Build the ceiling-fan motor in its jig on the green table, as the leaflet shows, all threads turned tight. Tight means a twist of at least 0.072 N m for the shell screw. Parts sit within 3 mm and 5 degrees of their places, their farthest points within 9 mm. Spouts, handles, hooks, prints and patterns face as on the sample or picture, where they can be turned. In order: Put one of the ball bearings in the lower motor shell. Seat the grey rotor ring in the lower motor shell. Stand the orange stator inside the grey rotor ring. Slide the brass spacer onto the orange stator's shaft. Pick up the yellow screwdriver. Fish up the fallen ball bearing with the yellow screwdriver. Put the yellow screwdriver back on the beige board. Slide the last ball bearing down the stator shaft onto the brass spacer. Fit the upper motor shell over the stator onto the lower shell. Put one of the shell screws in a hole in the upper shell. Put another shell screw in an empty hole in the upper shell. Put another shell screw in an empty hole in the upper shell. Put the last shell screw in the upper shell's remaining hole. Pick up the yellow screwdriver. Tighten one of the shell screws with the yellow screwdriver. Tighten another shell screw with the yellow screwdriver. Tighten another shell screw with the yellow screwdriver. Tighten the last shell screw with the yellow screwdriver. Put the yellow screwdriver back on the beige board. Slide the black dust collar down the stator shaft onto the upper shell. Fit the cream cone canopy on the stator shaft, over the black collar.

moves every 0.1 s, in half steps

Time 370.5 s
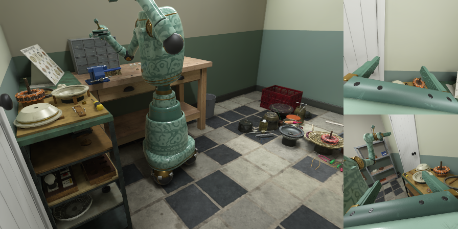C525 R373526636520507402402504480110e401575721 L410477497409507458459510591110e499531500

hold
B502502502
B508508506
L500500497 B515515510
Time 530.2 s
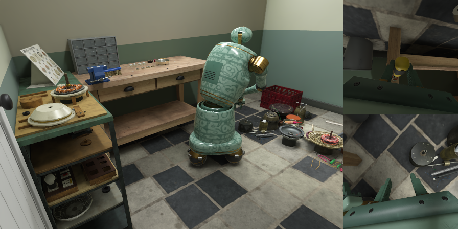C525 R661736772498595531600502502051e686648696 L597753772444555562420484442032e582668734

L492484509509500508500
L494490508507500505500
hold
L497498505501500502500
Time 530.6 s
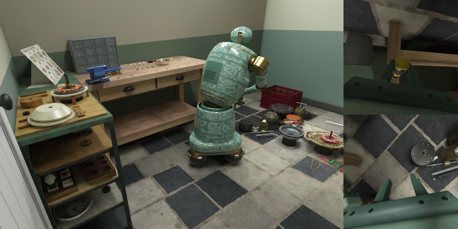C525 R661736772498595531600502502051e686648696 L597750773441549565421484441032e583668733

hold
hold
hold
Le492502509
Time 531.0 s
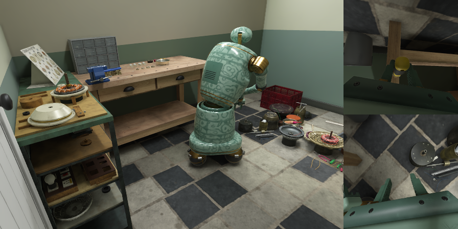C525 R661736773498595531600502502051e686648696 L597750773441549564421483440032e583668733

Le490504519
R505496493 L498498504
R508490482 L500496500
R518482463 L505494493
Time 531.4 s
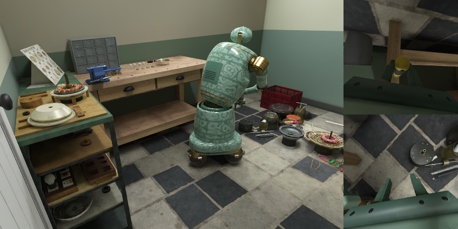C525 R662735771498595531600502502051e689648695 L597750773441548564422484440032e582669735

R531476444 L508492485e503496482
R540468428 L511486482e503494479
R542464418 L512482487e498496486
R546462412 L513474491e493496492
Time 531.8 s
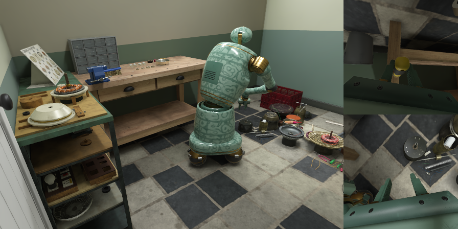C525 R669729758498595531600501502051e705647681 L599747771441549565421484441032e582668732

R549462410 L516464497e486496493
R547460411 L517456504e485496495
R547462411 L517456507e485496495
R549462410 L514462507e489496496
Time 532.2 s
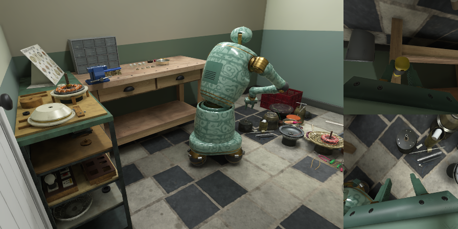C525 R681720737498595531600502502051e719641662 L603738770441549564421483441032e579667730

R547462408 L510472505e493498501
R546462409 L504484502
R547462411 L501494502
R547464408
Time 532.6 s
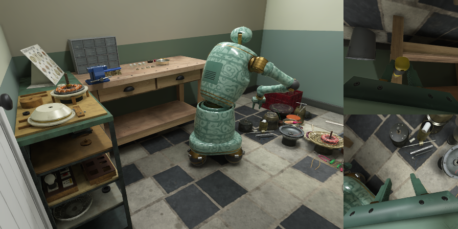C525 R691712717498595531600501502051e726631642 L604735771441549564421483440032e578667731

R547462408
R543464415
R541468422
R532474440
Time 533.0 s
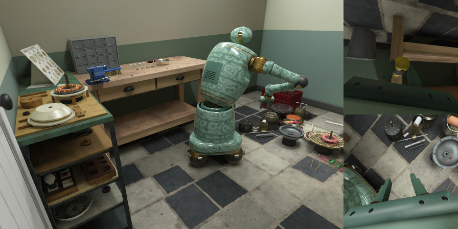C525 R701704699498595531600502502051e726619621 L604735771441549564421483440032e578667731

R521482460
R511490477
hold
hold
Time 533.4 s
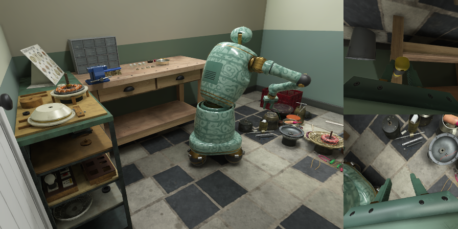C525 R704701693498595531600502502051e725615615 L604735771441549564421483440032e578667731

hold
hold
Le495502515
Le494504524
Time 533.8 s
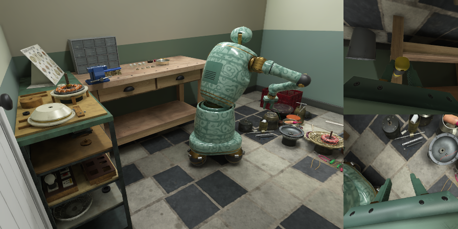C525 R704702693498595531600502502051e725615615 L604735771441549565421483441032e577667732

hold
hold
hold
B499499500
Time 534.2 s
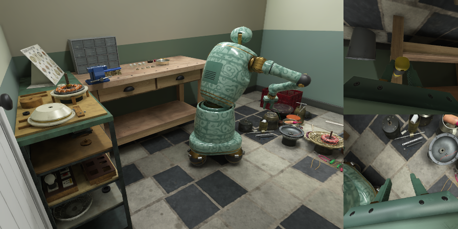C525 R704701693498595531600502502051e725615615 L604735771441549564421483441032e577667734

B497495500
B492487500
B487479500
B482472500
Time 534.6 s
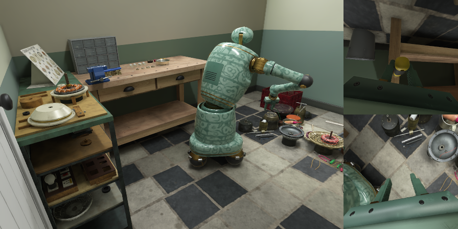C525 R704702687498595531600502502051e725615609 L604735765441549564421483440032e577667728

B478466500
B474460500
B472456499
B471454499
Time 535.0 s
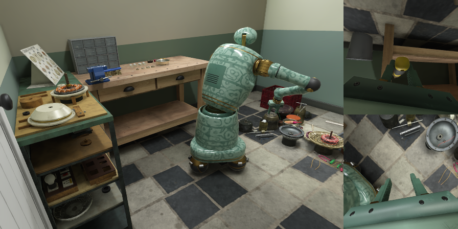C525 R704701664498595531600502502051e725615589 L604735742441549565421484441032e577667708

B471454499
B470454500
B471454500
B474458500
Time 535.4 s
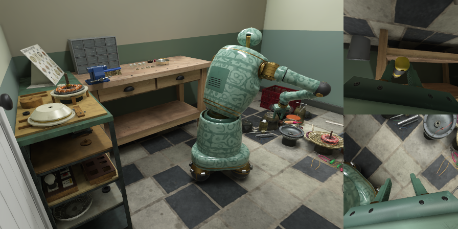C525 R704701640498595531600501502051e725615564 L605735718441549565421484441032e578667684

B477464500
B480470499
B484475499
B489482500
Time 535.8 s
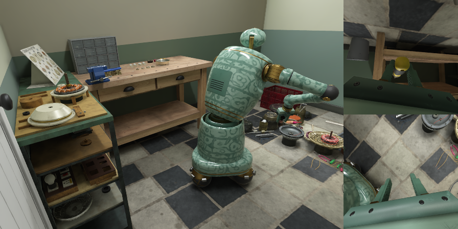C525 R705701625498595531600502502051e725615548 L605735703441548565421484441032e578667667

B494491500
hold
hold
hold
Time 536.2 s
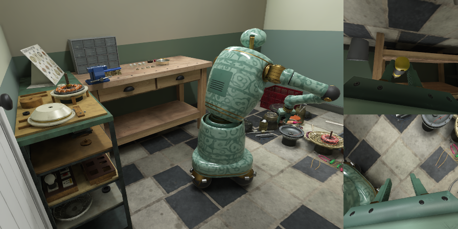C525 R704702624498595531600502502051e725615545 L605735702441549565421483441032e578667665

hold
L504494502500504500500
L510490505502510499500
L519484510502518499500e486496499
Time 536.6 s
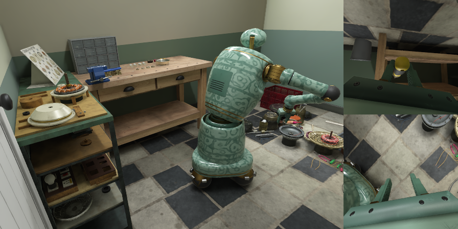C525 R704702624498595531600502502051e725615545 L606734702444549567419484444032e577667665

L529478515502524496500e480496499
L536472517502530496500e476494505
L537470518502532496500e472494511
L540470518500534494500e470494518
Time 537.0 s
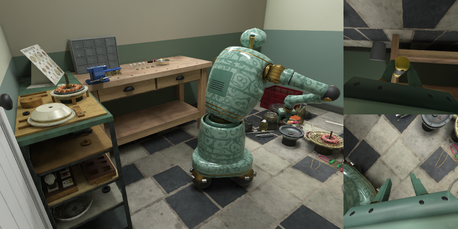C525 R704701624498595531600502502051e725615545 L614728706464551578407487465032e572666666

L540468518500534494500
L540468518502532496500
L541468517500532494500
L543468513500532494500
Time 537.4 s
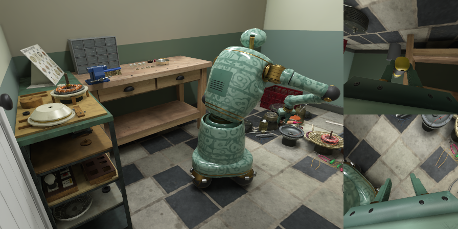C525 R704702624498595531600502502051e725615545 L623721710486553584401491490032e566666674

L543466510500534497500
L543466507500532497500
L546466505500532497500e494496553
L546466505500532497500e499496557
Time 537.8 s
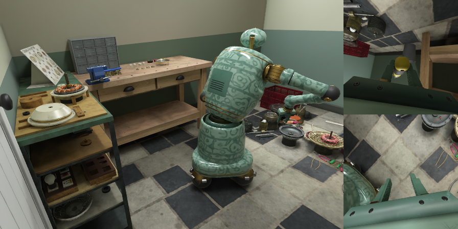C525 R704701624498595531600502502051e725615545 L633714711509553584401492515032e563665684

L546466505500532497500
L546464505500530497500
L548464503500530497500
L547464502500532497500
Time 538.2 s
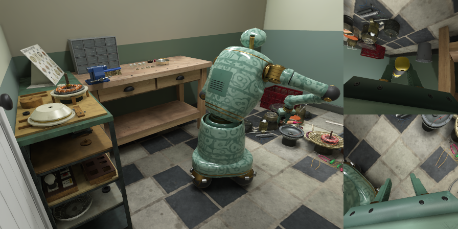C525 R704702624498595531600502502051e725615545 L642708712526554580406494535032e563663696

L547464502500532497500
L547464502500532497500e511486565
L545464500500532497500
L545466500497532497500
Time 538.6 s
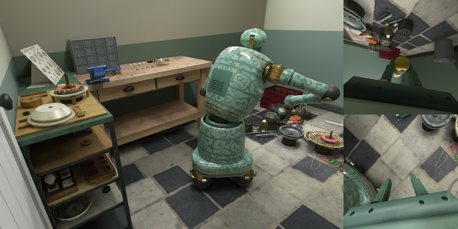C525 R704702624498595531600502502051e725615545 L653701712546554570418495557032e565660709

L544464501497532497500
L545464500500532497500
L544464499500530497500
L540466500497528497500
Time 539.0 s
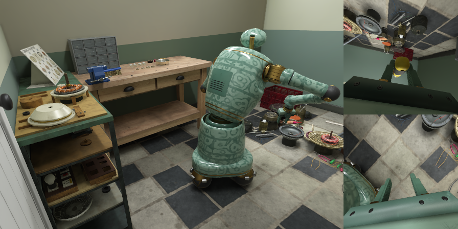C525 R704702624498595531600502502051e725615545 L662694712562555557434497575032e569656720

L534470499499526498500e517472549
L526478499500518497500e514478538
L516486500500512497500e508486522
L507490499
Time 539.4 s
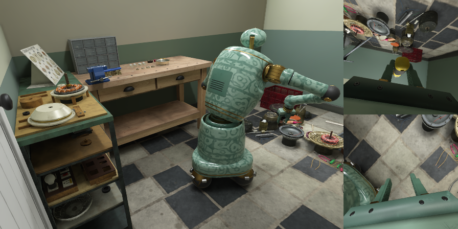C525 R704702624498595531600502502051e725615545 L668689712570555546446499584032e571651728

hold
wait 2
R500496500 L500496500
R500490500e497494497 L500490500e488498486
R500482500e493486495 L500480500500500497500e478496472
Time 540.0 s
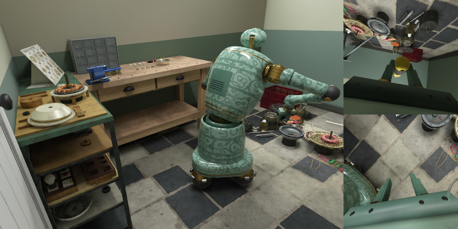C525 R705701624498595531600502502051e725615545 L669688712570555546446499584032e571651727

R499472498e490476495 L499470498e474488467
R499466498502500499500e489468496 L498464501e477480467
R500458500e489460496 L498456501e479474467
R500452500e489456496 L499450498502500499500e481474466
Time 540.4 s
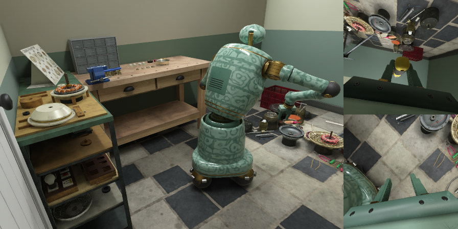C525 R705693624499595532600501502051e722608544 L669680712570554546446499584032e566647720

R500448500e488454495 L499448498e484474466
R499452498e488456495 L499450498e485472471
R499458498e487458498 L499456498500500497500e489470475
R500460500e489458499 L500458500e492468478
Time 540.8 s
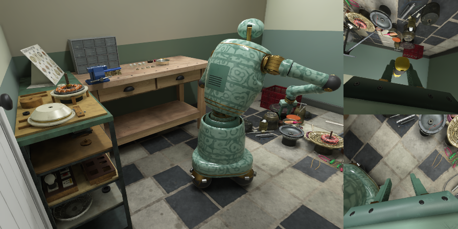C525 R705683624499595532600501502051e720598543 L669670712571554546446499584032e563641714

R500458500e489456499 L500456500e492468478
R499460498e489458499 L499458498e493468480
R499458498e489458499 L497458500e493468480
R500458500e489458499 L499460498e493468480
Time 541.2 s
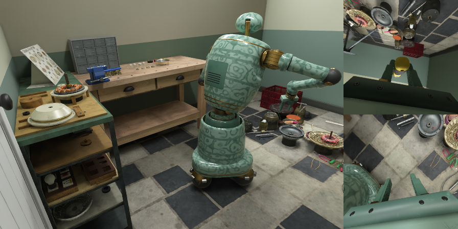C525 R705675624499595532600501502051e717589543 L669662712571554546446499584032e561634709

R500460500e489460499 L500460500e494466481
R500458500e489458499 L500456500e496466480
R499458498e489456499 L499456498e496466480
R499460498e490458501 L497458500e494466481
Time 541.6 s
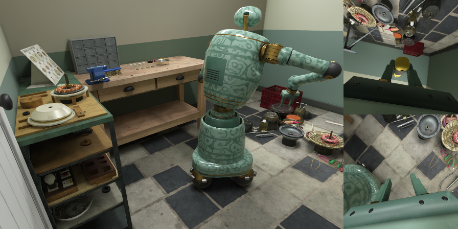C525 R705665624499595532600501502051e715579542 L669652712571554546446499584032e560627705

R500462500e490460501 L499460498e495466483
R500460500e490458501 L500460500e497466481
R499460498e489458502 L500460500e497464481
R499460498e487458501 L499458498e497464481
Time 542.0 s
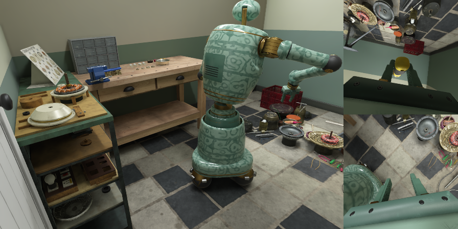C525 R705657624499595532600501502051e712570542 L669644712571554546446500584032e559619701

R497456500e489456499 L497454500e497464481
R500458500e490458501 L497458500e497466481
R500458500e489460499 L500458500e497466481
R499460498e489460499 L500458500e500466482
